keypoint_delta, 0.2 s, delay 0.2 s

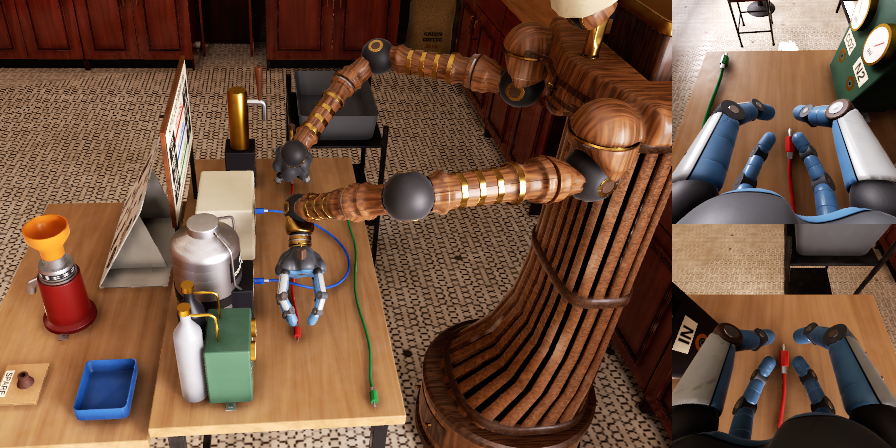R -106 1155 1885, -6 64 76, 75 54 -39, 44, tips 0 -32 179, 32 -1 179, 0 32 179, -32 0 179. L -39 1142 1149, 7 64 -76, -67 -54 -51, 44, tips 0 32 179, 32 0 179, 0 -32 179, -32 0 179. Base. Camera 1216, 2 59 80, 100 -4 0

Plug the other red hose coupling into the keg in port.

R500500500t500500500i500500500m500500500r500500500 L488511514492497498499503501t500499500i500500500m500500500r500500500 B500500500
